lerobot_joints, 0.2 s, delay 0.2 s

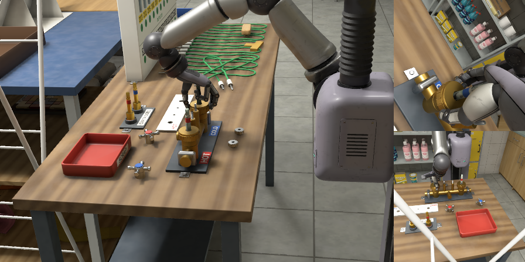R joints 146 3 -2 87 -11 -95 167, 423 -222 883, 0 0 -100, -97 -23 0, 47, tips 12 10 105, 20 70 105, 5 69 105, -8 34 52. Torso joints 595. Base. Camera 168 1147 1495, 17 -88 -44, -99 -16 -6
{"j1.pos": 146.5, "j2.pos": 3.0, "j3.pos": -1.9, "j4.pos": 87.0, "j5.pos": -11.0, "j6.pos": -95.3, "j7.pos": 166.7, "grip.pos": 59, "thumb_x.pos": 12.4, "thumb_y.pos": 9.7, "thumb_z.pos": 104.5, "index_x.pos": 19.8, "index_y.pos": 69.6, "index_z.pos": 105.1, "middle_x.pos": 5.3, "middle_y.pos": 69.5, "middle_z.pos": 105.0, "ring_x.pos": -8.1, "ring_y.pos": 33.9, "ring_z.pos": 52.2, "t1.pos": 594.5, "forward.pos": 0.0, "left.pos": 0.0, "turn_left.pos": 0.0}

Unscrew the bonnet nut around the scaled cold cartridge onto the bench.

{"j1.pos": 157.4, "j2.pos": -4.3, "j3.pos": 2.4, "j4.pos": 104.5, "j5.pos": -29.9, "j6.pos": -75.0, "j7.pos": 132.9, "grip.pos": 40, "thumb_x.pos": 13.4, "thumb_y.pos": 27.4, "thumb_z.pos": 101.6, "index_x.pos": 18.8, "index_y.pos": 59.5, "index_z.pos": 104.4, "middle_x.pos": 5.3, "middle_y.pos": 59.6, "middle_z.pos": 103.2, "ring_x.pos": -8.1, "ring_y.pos": 33.9, "ring_z.pos": 49.8, "t1.pos": 594.4, "forward.pos": -0.1, "left.pos": -0.1, "turn_left.pos": 0.0}
